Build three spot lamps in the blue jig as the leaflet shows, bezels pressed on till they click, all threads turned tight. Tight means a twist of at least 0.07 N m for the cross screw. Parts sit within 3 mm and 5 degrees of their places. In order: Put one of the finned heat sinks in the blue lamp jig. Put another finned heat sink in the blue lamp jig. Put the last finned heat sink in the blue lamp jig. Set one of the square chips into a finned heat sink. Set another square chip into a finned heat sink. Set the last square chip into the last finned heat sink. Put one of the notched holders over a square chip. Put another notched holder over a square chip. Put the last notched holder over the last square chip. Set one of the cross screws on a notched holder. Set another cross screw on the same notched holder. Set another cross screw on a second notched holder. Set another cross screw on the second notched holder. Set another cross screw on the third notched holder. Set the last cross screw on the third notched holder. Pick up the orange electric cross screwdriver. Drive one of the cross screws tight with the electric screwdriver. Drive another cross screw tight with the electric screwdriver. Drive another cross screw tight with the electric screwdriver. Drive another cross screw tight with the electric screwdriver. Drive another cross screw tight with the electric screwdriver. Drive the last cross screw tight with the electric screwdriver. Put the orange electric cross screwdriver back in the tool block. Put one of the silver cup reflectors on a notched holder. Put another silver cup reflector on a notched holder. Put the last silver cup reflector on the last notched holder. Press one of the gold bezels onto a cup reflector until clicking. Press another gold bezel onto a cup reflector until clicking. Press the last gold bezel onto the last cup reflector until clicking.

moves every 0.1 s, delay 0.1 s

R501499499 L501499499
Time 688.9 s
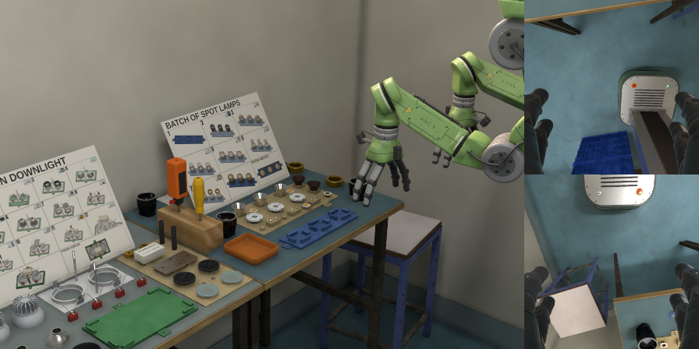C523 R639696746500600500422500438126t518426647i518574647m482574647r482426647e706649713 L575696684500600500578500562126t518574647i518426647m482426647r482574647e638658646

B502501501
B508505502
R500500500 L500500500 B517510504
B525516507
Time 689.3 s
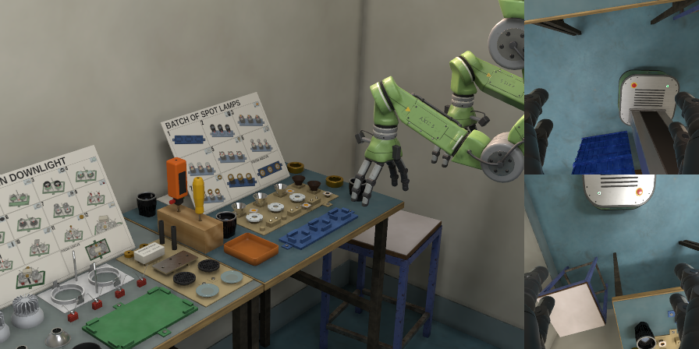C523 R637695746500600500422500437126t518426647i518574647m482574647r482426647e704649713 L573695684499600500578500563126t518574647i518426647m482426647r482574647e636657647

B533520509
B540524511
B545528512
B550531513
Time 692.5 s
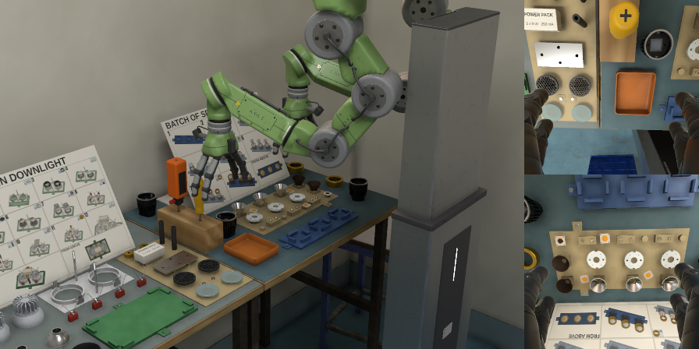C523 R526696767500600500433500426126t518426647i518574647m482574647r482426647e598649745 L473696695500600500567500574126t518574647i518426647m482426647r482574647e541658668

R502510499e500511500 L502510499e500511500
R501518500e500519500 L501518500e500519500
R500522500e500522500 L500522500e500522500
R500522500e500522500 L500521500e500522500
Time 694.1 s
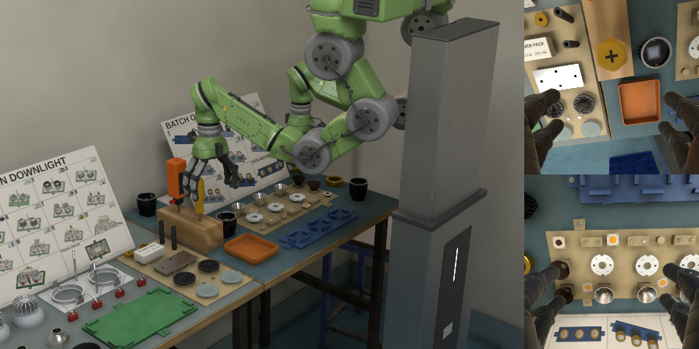C523 R529709772500600500433500426105t518439647i518560647m482560647r482440647e599661745 L465699702502600498582500557105t518561647i518439647m482439647r482561647e532664673

R503501503t500505500i500489500m500489500r500511500 L474469525497524499500t500495500i500511500m500511500r500489500
R502500501t500506500i500489500m500489500r500511500 L475471525497524499500t500494500i500511500m500511500r500489500
Rt500507500i500489500m500489500r500511500 L474473526496526499500t500493500i500511500m500511500r500489500
Rt500508500i500489500m500489500r500511500 L472476529495529500500t500492500i500511500m500511500r500489500
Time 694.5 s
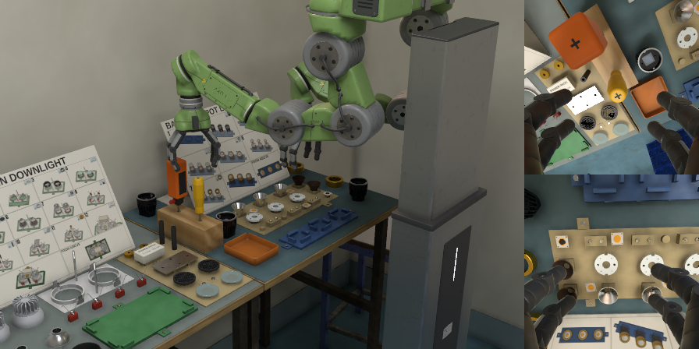C523 R529710773500600500433500426085t518446647i518547647m482547647r482453647e599661745 L453686714502600491597500524085t518554647i518453647m482453647r482547647e517649681

Rt500509500i500496500m500496500r500504500 L470481530494531500500t500492500i500505500m500505500r500495500
Rt500509500i500495500m500495500r500505500 L469487529494532501500t500491500i500505500m500505500r500495500
Rt500509500 L473497521498531501500t500491500i500503500m500503500r500497500e480501519
Rt500498500e499500500 L479506511503527500500t500503500i500502500m500502500r500498500e486509507
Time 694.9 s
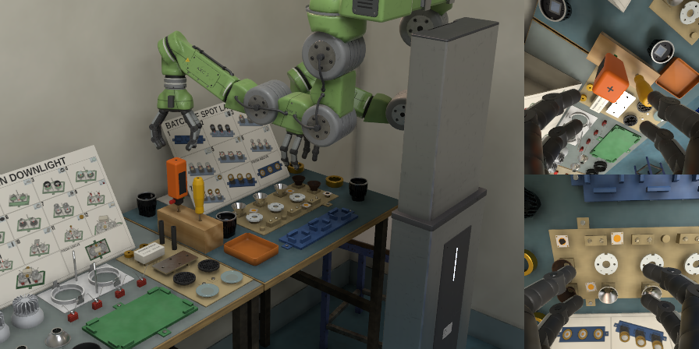C523 R529710774500600500433500426067t518457647i518540647m482540647r482460647e599661745 L440679727497598483597499477067t518543647i518460647m482460647r482540647e504640694

Rt500508499i500482497m500482497r500518497 L487511497510517498500t500492499i500518497m500518497r500482497e494511492
Rt500502500i500499500m500499500r500501500 L494511488513506497500t500498500i500501500m500501500r500499500e498507484
Rt500505500 L494507491503501500500t500495500e498501495
Rt500501500 L491500498492502505500t500499500e495496509
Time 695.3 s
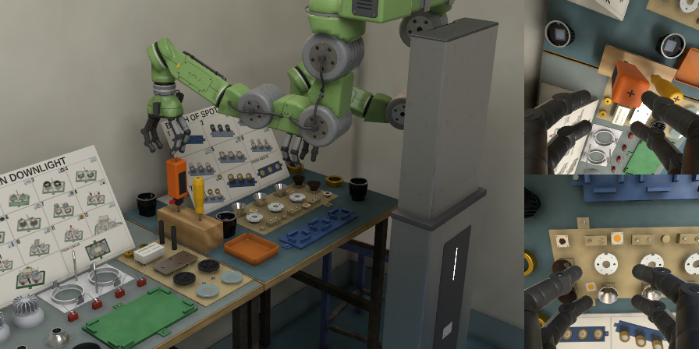C523 R529710773500600500433500426053t518462647i518531646m482531646r482469646e600661745 L434683726498600495590500457053t518538647i518469646m482469646r482531646e500642692

L494495497494508504500e498495504
L499492492502516499500
L499489493507525495500
L496489500507531494500
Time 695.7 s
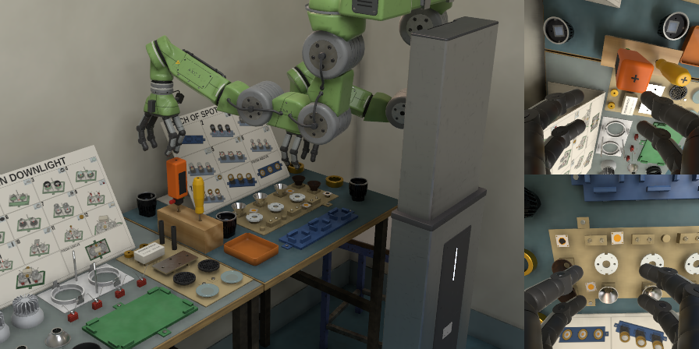C523 R529710774500600500433500426058t518463647i518537647m482537647r482463647e600660745 L432680724495600492581500442058t518537647i518463647m482463647r482537647e499640693

L491497512503533498500e488496506
L486507521498534504500
L485518527497533506500
L486526530498532507500
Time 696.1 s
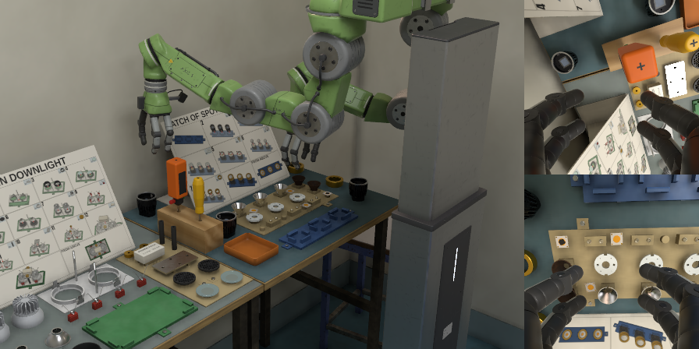C523 R529710773500600500433500426058t518463647i518537647m482537647r482463647e600661745 L427681730494600497542500409058t518537647i518463647m482463647r482537647e495640694

L488534529499531507500
L489539527499530507500
L490542525500529506500
L491543524501527505500
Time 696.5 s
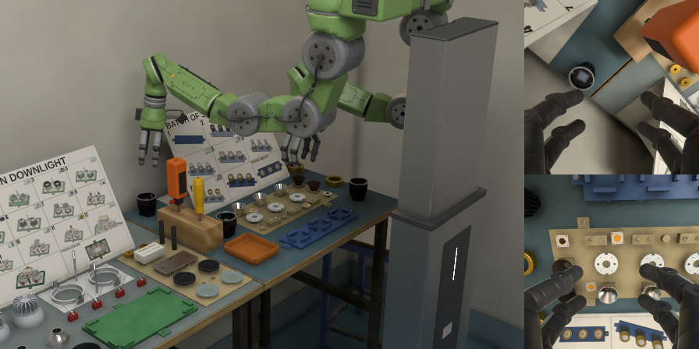C523 R529710774500600500433500426058t518463647i518537647m482537647r482463647e600661745 L421697743485599500497499400058t518537647i518463647m482463647r482537647e493650700

L492540522501524504500
L493535519501520503500
L495529516501516502500
L496524513501514502500
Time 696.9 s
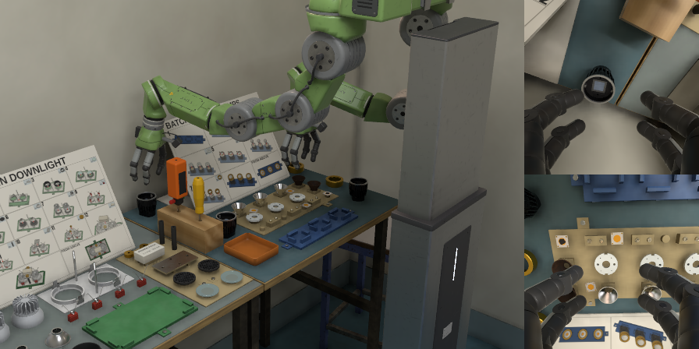C523 R529710773500600500433500426058t518463647i518537647m482537647r482463647e600661745 L417713753483598506464500407058t518537647i518463647m482463647r482537647e491654704

L497520510501512502500
L498518508501509501500
L499513506501506501500
L499508504501504501500
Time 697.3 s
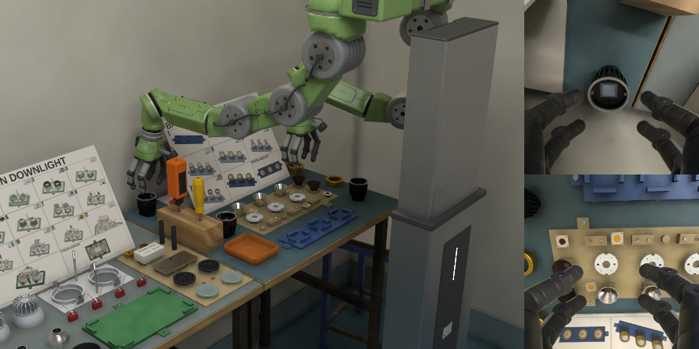C523 R529710773500600500433500426058t518463647i518537647m482537647r482463647e600661745 L415722757483598510449500414058t518537647i518463647m482463647r482537647e489653706

hold
L501500500500501500500
hold
hold
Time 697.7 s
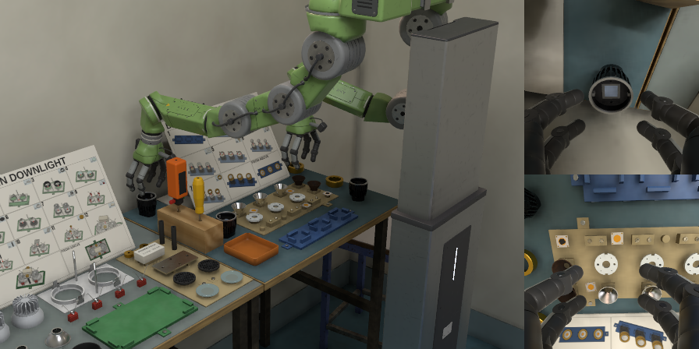C523 R529710773500600500433500426058t518463647i518537647m482537647r482463647e600661745 L415724758483598510446500416058t518537647i518463647m482463647r482537647e488653707

hold
hold
R501499499 L502499499
R502499499 L503498499
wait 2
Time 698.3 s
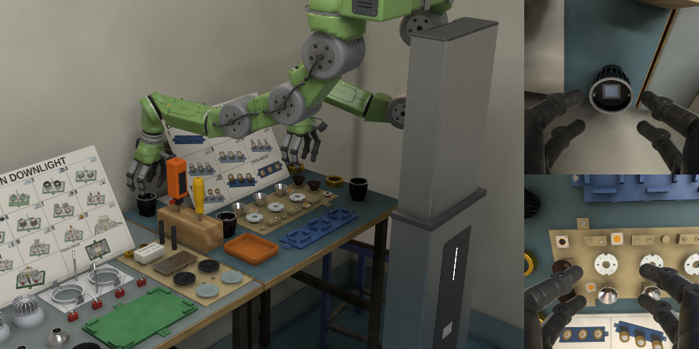C523 R529710773500600500433500426058t518463647i518537647m482537647r482463647e600661745 L415723758483598511446500416058t518537647i518463647m482463647r482537647e488653706

hold
hold
L501505500
L501511500
L501517500
